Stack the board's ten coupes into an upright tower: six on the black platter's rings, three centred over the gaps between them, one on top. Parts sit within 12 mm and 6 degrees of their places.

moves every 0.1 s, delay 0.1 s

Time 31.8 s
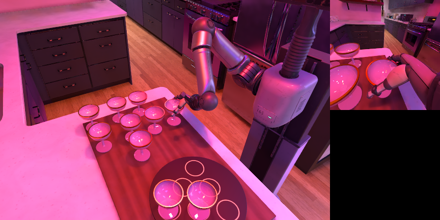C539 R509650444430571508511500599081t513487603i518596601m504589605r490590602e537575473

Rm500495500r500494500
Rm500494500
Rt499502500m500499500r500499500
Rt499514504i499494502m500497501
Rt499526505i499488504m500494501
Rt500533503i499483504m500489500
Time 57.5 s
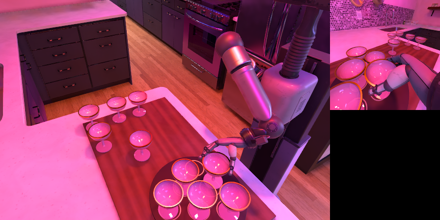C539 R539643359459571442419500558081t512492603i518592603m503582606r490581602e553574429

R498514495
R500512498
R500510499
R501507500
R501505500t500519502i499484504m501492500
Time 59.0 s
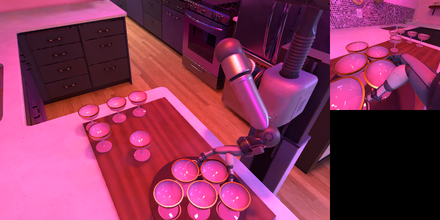C539 R538648358459571442419500558081t512482599i518600598m503594603r490595600e552577426

R498474516
R486467526500501500500i500496502
R472468533500502500500
R458475538500504500500
R449483538500505500500t500497499i500503499m500503498r500503498
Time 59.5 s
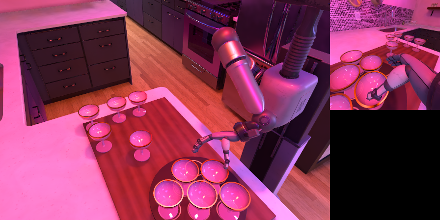C539 R533638366458570443419500559081t512484600i518594601m503595603r490595599e550572436

R444489538501505500500
R442493538501505500500
R441495538500506500500i500501499
R441497538500506500500
R441498538500506501500
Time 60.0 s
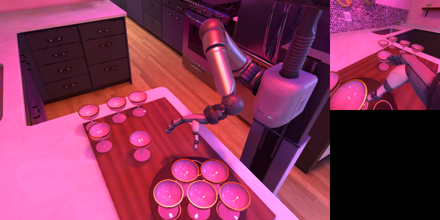C539 R510634382455571446424500565081t512482599i518597600m503597601r489598598e542571455

R442501537500506501500
R444503535500505501500e485515534
R451505530500504500500
R460508523
R473508515
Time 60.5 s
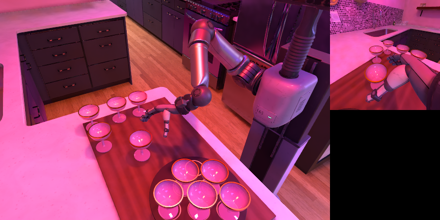C539 R485635398451571449428500570081t512481599i518597599m503598601r489598597e535577471

R486505507
hold
R500500500
hold
hold
hold
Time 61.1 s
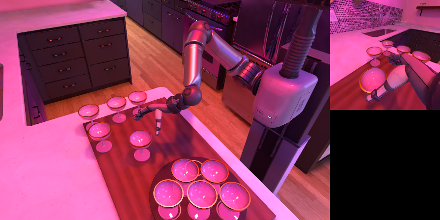C539 R482637400451571449429500570081t512481599i518597599m503598601r489598597e534578472

hold
R502499498
hold
R502499498
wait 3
R496512493
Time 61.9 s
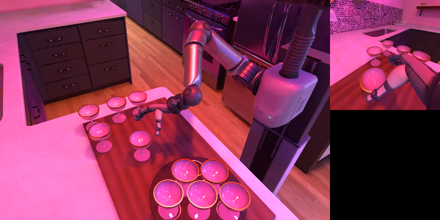C539 R482637399451571449429500570081t512481599i518597599m503598601r489598597e534578472

R491524487
R488532484
R489532485
R492525490
R495517494t500505502i500495503m500496503r500496502
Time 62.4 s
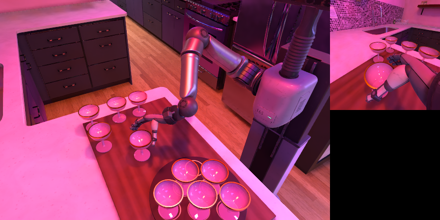C539 R477648394451571450429500570081t512481599i518597599m503598601r489598597e530583464

R498509496t500506503i500494503m500495503r500496503
R499504498i500494504m500495503r500496503
Ri500494503m500494502r500496503
Rt500502501i500499500m500494502r500494502
Ri500499500r500494501
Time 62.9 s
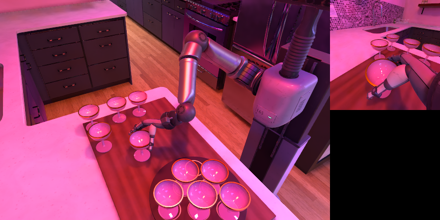C539 R477650394450571449429500570081t512486602i518593603m503591604r490593601e530584462

Rm500496500r500494501
R501500499m500495500r500494500
Rt500501500m500495500r500494500
Rm500495500r500495500
Rt500502500m501500500r500498500
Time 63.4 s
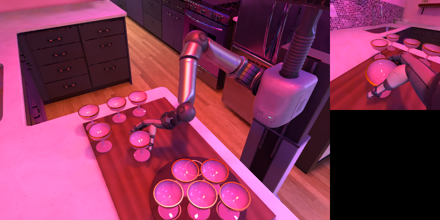C539 R477650394451571449429500570081t513487602i518593602m503584605r490582602e530584462

Rt500513503i499493502m500497500r500501500
Rt500525505i499487504m500494501
Rt500532504i499482504m500490500
Rm500489500
Rt500526502i499483504
Rm501488500
R501495500t499525502
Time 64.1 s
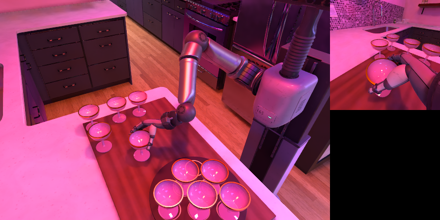C539 R477650393451571449429500570080t513495604i519591603m503584605r490583602e530584462

R502486500
R508474498500498500500
R519464497500496500500
R533463495500492501500
R548470493500488501500
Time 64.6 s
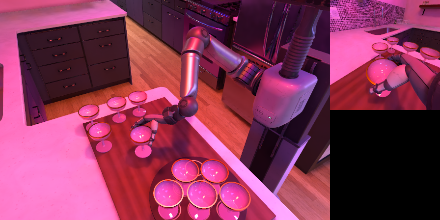C539 R481641393453571448426500567080t512495604i519591603m503584606r490583602e533579466

R557480492500484500500
R563488491500482500500
R565493490500482500500
R565497490500482500500t501524502i498482504m501487500
R564500490500483500500e508493502
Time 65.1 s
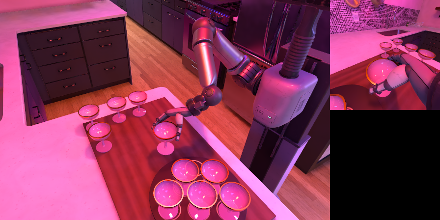C539 R503636389464570439414500550080t512495604i519591603m503584606r490583602e537575471

R561503490500485500500
R552506489500489500500
R540509488
R527510490
R515507493
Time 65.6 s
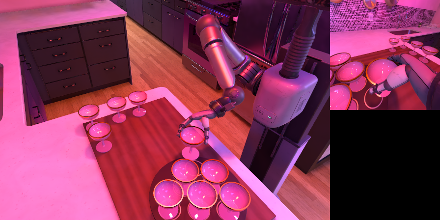C539 R526638384475570434406500535080t512494604i519591603m503584606r490583602e541571466

hold
hold
hold
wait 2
R500500500
hold
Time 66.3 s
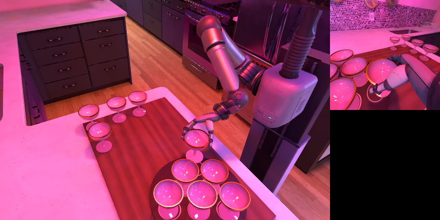C539 R527639384475570434406500535080t512494604i519591603m503584606r490583602e541571464

hold
hold
R501503493
R502507487
R502511483
R502514484
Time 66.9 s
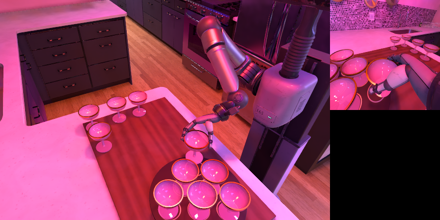C539 R527640382475570433406500535080t512494604i519591603m503584606r490583602e540571462

R502514489
R502514494
R501512497t502523502i497481504m502487500
R501510498
R501508499
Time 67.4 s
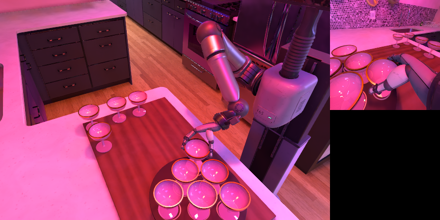C539 R527646378475570434406500535080t513494604i518590603m503584606r490583602e539574454

R501506500t500518502i499486503m501491500
R501503500t500506501i500496501m500497500
R501500500t499500500i500501500m500501500r500501500
Rt499498500i500503499m500503500r500503500
Rt499497500i500503498m500503500r500504500
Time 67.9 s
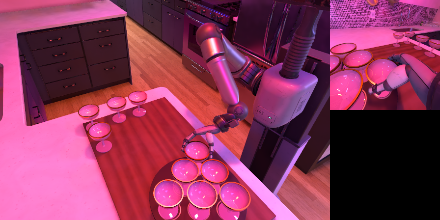C539 R527648378475570434406500535081t514491603i518593602m503585606r490584602e539574453

Rt499497500i500503498m500504500r500505500
Rt499492496i500508494m500508497r500510497
Rt498492496i499508495
Rt499495497i500504498
R501493503t500500499i500499502
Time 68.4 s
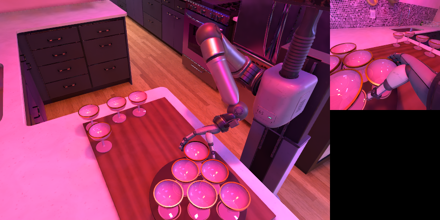C539 R527648378475570434406500535081t512482600i518601596m503594603r489595599e539574453

R502484508t500502501i500495504
R499471517500501500500i500493504m501501500
R494461527500505500500
R488457535500511500500
R483459539501517500500
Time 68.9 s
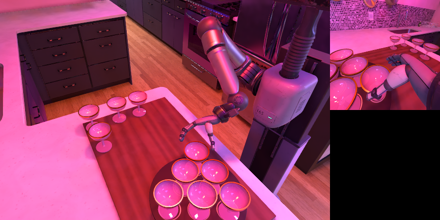C539 R525637385472570435408500539081t512484601i518594601m504595603r489595599e542570466

R479466540501522500500t500497498i500503499m500503498r500503498e507496535
R476472541501524500500e497506530
R473479542500525500500e494510526
R471486543500526500500i500501499e495509522
R469492544500526500500e497508519
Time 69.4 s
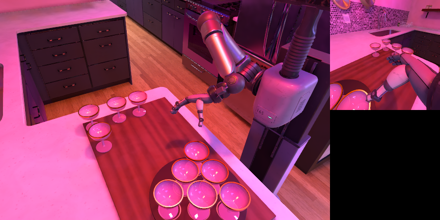C539 R516627401455571445423500564081t512481599i518597600m504598601r489598597e542571477

R469498544500526500500
R469502544500526500500
R469506544501526500500
R469509544501526501500
R469511544501525501500
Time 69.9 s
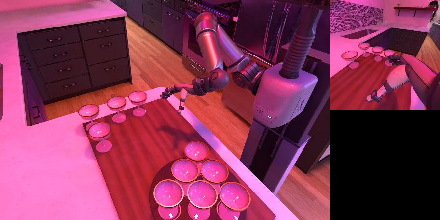C539 R503627420439571465451501587081t512481599i518597599m504598601r489598597e541574485

R469512543500525501500e497507508
R469512543500525500500
R469511543500526500500
R469510543501526500500
R468510544501525500500
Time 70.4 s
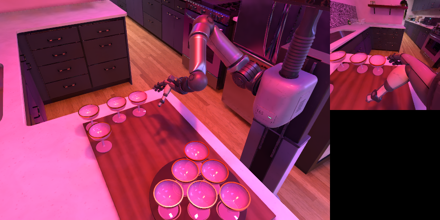C539 R489632439430571489484501599081t512481599i518597599m504598601r489598597e539577488

R467510545501523500500
R469510541500518500500
R473510535
R481508524
R490505514
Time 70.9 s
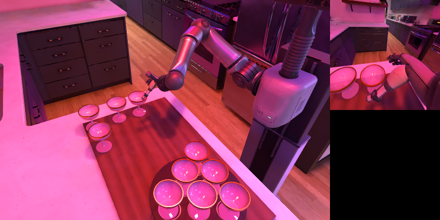C539 R477636456430571507511500599081t512481599i518597599m504598601r489598597e537582491

hold
hold
hold
R492512499
R484524500
R480533501
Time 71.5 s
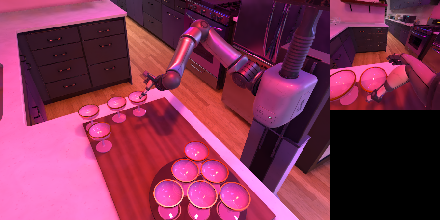C539 R474639459430571508511500599081t512481599i518597599m504598601r489598597e535584491

R482532501
R488524501500500501500
R493516500t500505503i500496503m500495503r500497502
R497509500t500506503i500495503r500496503
R498505499i500494504m500495503r500496503
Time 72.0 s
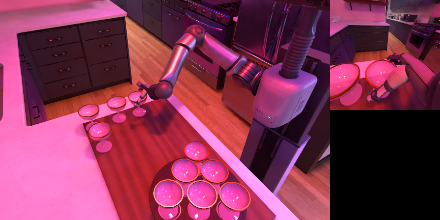C539 R467649459430571508511500599081t512482599i518597600m504597601r489598597e532588488

Rt500506502i500492503m500494502r500495503
Rt500504502i500496502m500494502r500494503
Rt500498499i499499500m500495501r500494502
Rm500496501r500494501
R501500500m500495500r500495500
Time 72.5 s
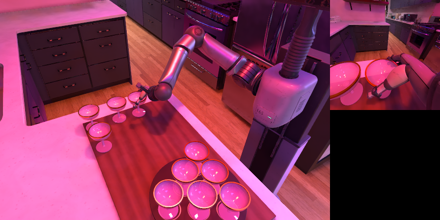C539 R467650459430571508511500599081t512486602i518593603m504588605r490590602e531588488

Rm500495500r500495500
Rm500496500r500495500
Rm500495500r500495500
Rm500495500r500495500
Rr500495500
Rt500505502i500497501m500499500r500501500
Rt500517504i500491503m500497500
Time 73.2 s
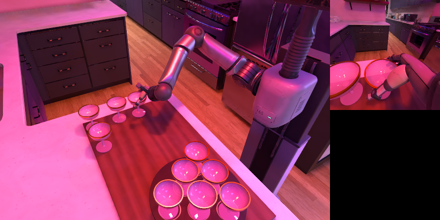C539 R467651459430571508511500599081t512484600i517592603m504580605r490578602e531588488

Rt501528505i500485504m500493500
Rt501528503i500484503m500490499
R502494499t500524502i499482504m500487499r500499500
R505484498
R510473490500498500500i499482504
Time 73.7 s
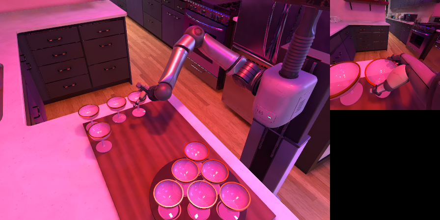C539 R467650459430571508511500599077t513495603i518589604m503580605r490581602e531588488

R516464479500494500500
R522462466500489500500
R525464454500484500500
R527470446501481500500
R527474442500479500500e506485483
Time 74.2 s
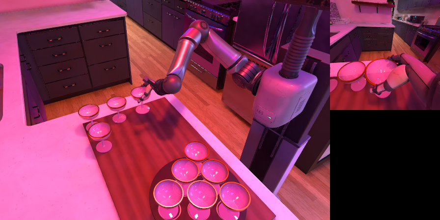C539 R475636446429571497496500600078t513495604i518590603m502580605r490580602e536581486

R527478440500479500500e505486480
R526480439500478500500t499520501i498480504m502487499e504487479
R526482438500478500500
R526482438500478500500
R526483437500478500500
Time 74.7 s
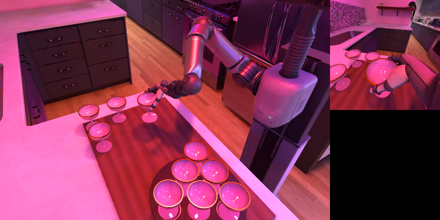C539 R484628423433571478469500595077t513495604i518590603m503580605r490580602e537576479

R526483438500478500500
R526484437500478500500
R526484438500478500500
R526484437500478500500
R526484437499478500500
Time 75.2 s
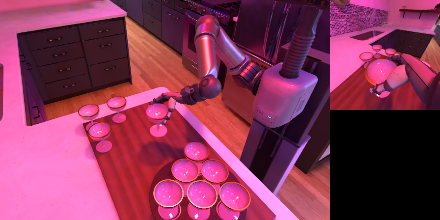C539 R494622397442571459442499581077t513495604i518590603m503580605r490580602e540572467

R526485437499478500500
R526485437499478500500
R526487437500478500500t498519501i498479504m502487499
R526487436500478500500
R526489437500479500500
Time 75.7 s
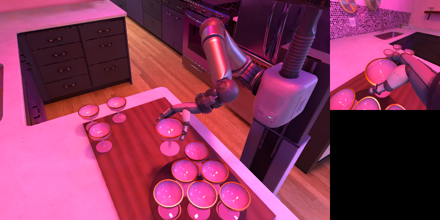C539 R504616370458571444420500560077t512495604i518590603m503580605r490580602e542570455

R525491439499482500500i498481504
R523495447499486500500
R519500457
R513502471t499518501i497479504m502486499
R508502484
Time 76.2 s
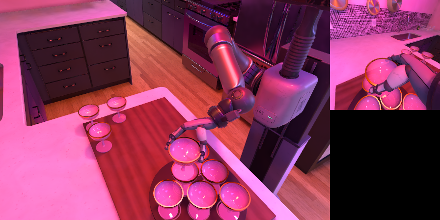C539 R514614348471571436409500542077t512495604i518590603m503580605r490580602e545572442

hold
hold
hold
hold
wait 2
R501499501
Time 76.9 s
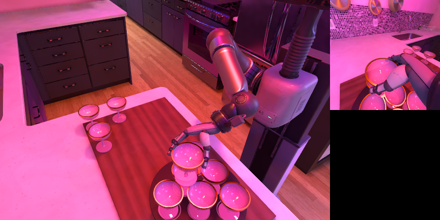C539 R515615345471571435409500541077t512495604i517590603m503580605r490580602e546573438

hold
hold
Rt499517501
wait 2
R501507499
R501514497
R502520497
R502519498
R502516499
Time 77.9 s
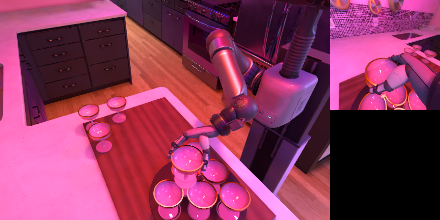C539 R515618345471571435409500541077t512495604i517590603m503580605r490580602e546574437

R501512500
R501509500
R501506500t499513501i498484504m502489500
Rt500504501i499495502m501496500
R501500500t500499500i500501500m500501500r500501500
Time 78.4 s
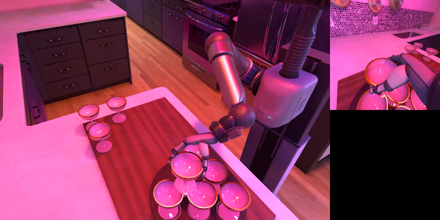C539 R515624344471571435409500541078t512495604i517590603m503580606r490580602e545576436

Rt500498500i500501499m500502500r500503500
Rt500498500i500501499m500503500r500504500
Rt500497500i500502498m500503500r500505500
Rt500490496i500509493m501513496r500512497
Rt501491495i500511492m501514495r500511497
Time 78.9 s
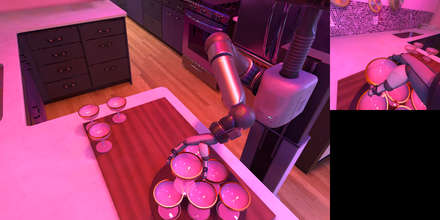C539 R515624344471571435409500541081t512489603i517595601m502585606r490585602e545576435

Rt501494497i500506496m501511497
R501493504t500499499i500500501m500502499
R501484510t501501501i500495504
R494474520t500502501i500493505
R483469532500502501500i500493505
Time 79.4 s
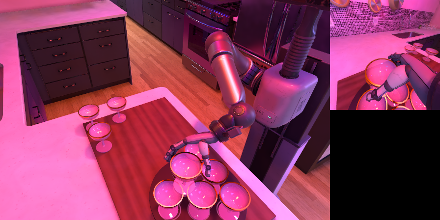C539 R515622345471571435409500541081t513483600i517601597m503596602r490595599e545575437

R469472541500505501500i500495503
R458482546499508501500
R451493547499510501500t500497498i500502498m500502498r500503498
R447502547499512501500m500502499
R446510546499512501500
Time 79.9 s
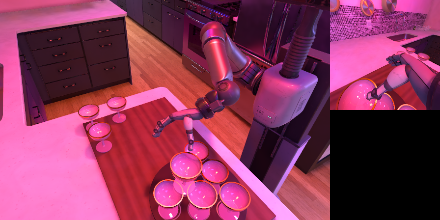C539 R502613361466570437412500548081t513484600i517594601m503596602r490595599e542572451

R446515546498512502500
R446518545498512502500r500501500e483516525
R447521545498513502500
R447523544499513501500
R447524544499513501500
